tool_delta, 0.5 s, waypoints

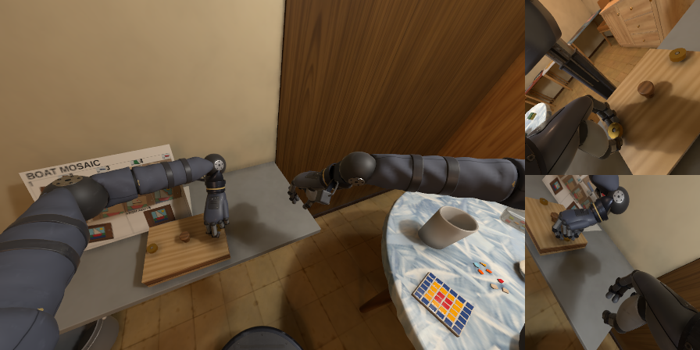R 121 443 351, 0 100 0, -72 0 70, 21, tips 15 29 124, 24 64 125, 6 64 125, -10 40 66, -22 39 60. L -161 549 324, 2 100 0, -3 0 100, 25, tips 14 -27 124, 24 -66 125, 7 -67 126, -10 -43 56, -22 -41 51. Base. Camera 617, 0 68 73, 100 0 0

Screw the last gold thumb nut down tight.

R500500500500500500501t500500500i500500500m500501500l500500500 L500500500500500500510t500503500i499494500m500495500r500502507l500502504 B500500500
